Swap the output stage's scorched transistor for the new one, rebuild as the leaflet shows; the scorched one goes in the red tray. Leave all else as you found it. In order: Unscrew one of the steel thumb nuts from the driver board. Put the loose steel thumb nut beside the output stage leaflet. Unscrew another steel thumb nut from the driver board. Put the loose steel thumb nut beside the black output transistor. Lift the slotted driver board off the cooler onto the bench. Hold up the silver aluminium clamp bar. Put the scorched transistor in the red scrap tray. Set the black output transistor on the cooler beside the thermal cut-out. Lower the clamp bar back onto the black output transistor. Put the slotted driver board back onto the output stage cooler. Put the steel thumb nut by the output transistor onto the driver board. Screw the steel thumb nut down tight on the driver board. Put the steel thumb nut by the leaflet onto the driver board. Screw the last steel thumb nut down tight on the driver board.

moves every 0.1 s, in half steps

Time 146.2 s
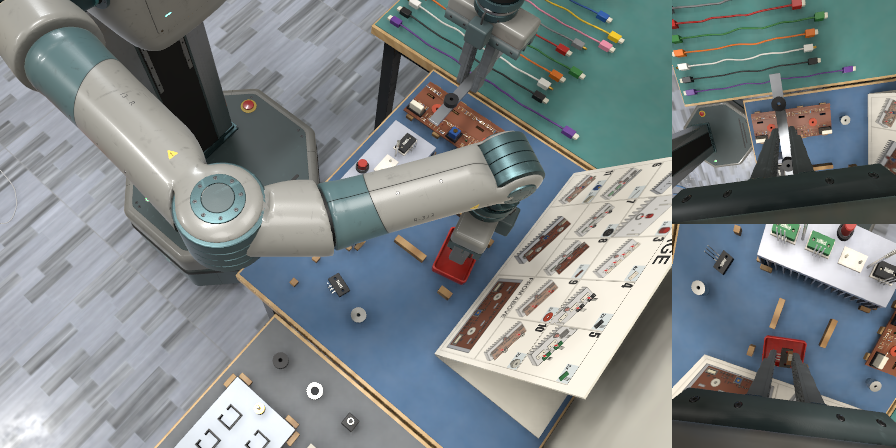C567 R552719332500600500547500589029e469649315 L559702401500600500577500436017e580648482

R498540499
R498534499
R497526500
hold
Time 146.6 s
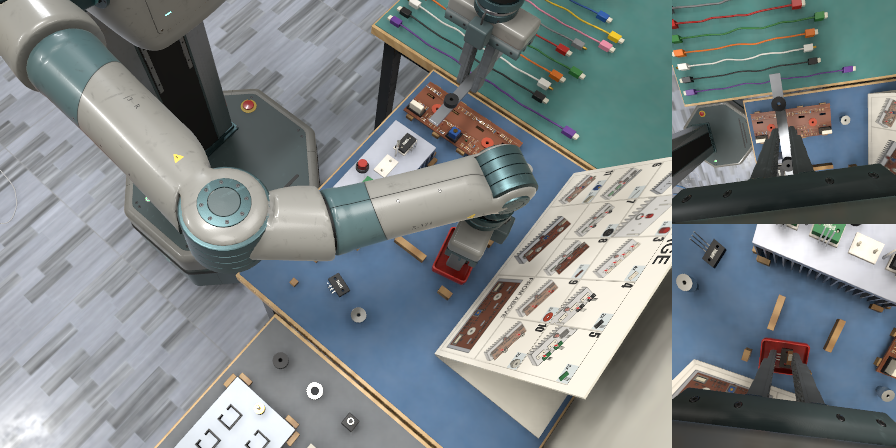C567 R553727332500600500546500589029e469652316 L559702401500600500577500436017e580648482

R497504500500500500514
R497504500500500500511
hold
hold
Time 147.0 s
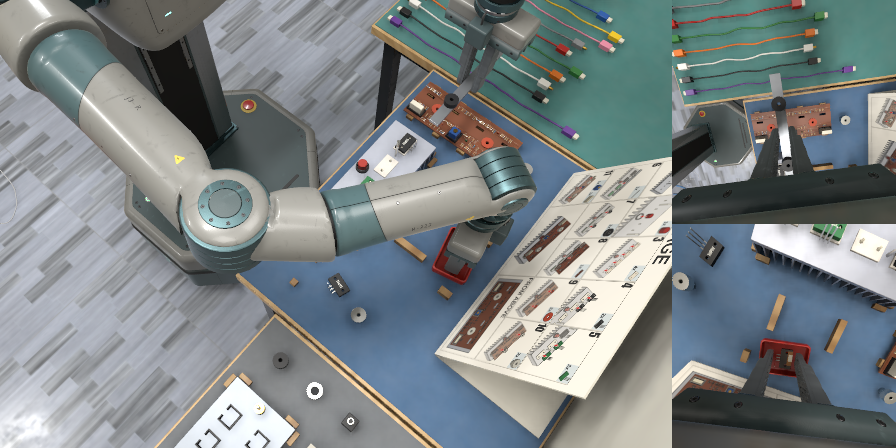C567 R553728332500600500546500589040e469652316 L559703401500600500577500436017e580648482

hold
hold
hold
R498478499
R497458500
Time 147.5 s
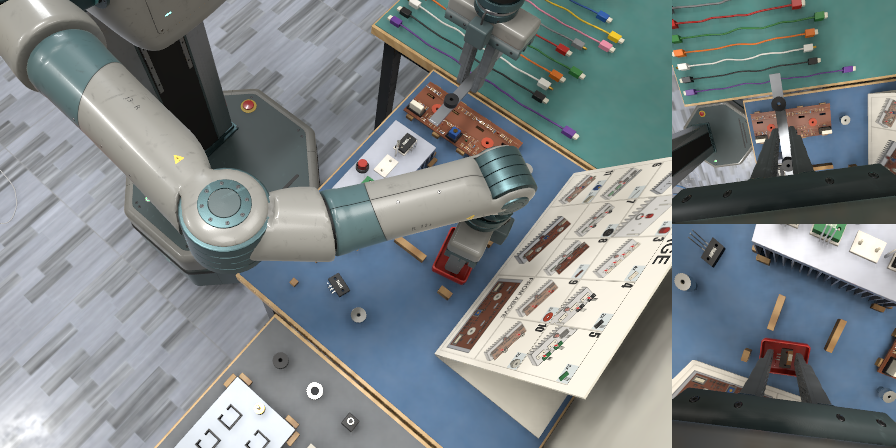C567 R553727332500600500546500589040e469652316 L559702401500600500577500436017e580648482

R497440500
R496434499
R497432500
R493434499500502500500
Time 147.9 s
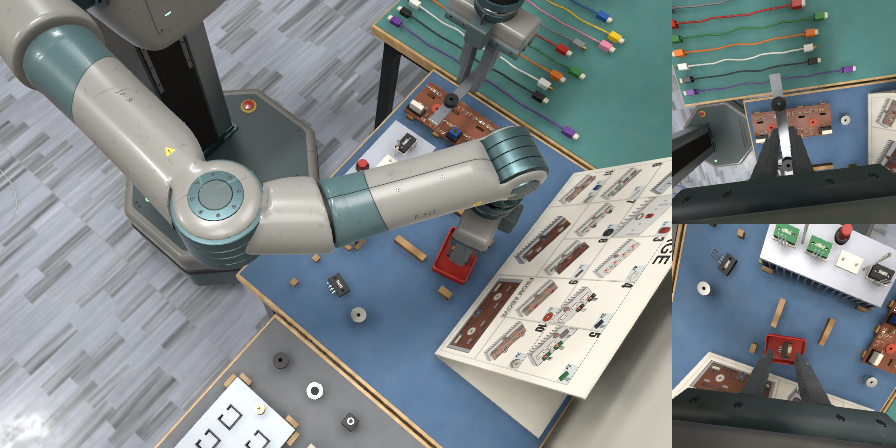C567 R553715332500600499546500589040e469646315 L559702401500600500577500436017e580648482

R468438494500514500500e478464482
R435446485502526501500e451468459
R397462474502534501500e416474435
R372480469503534500500
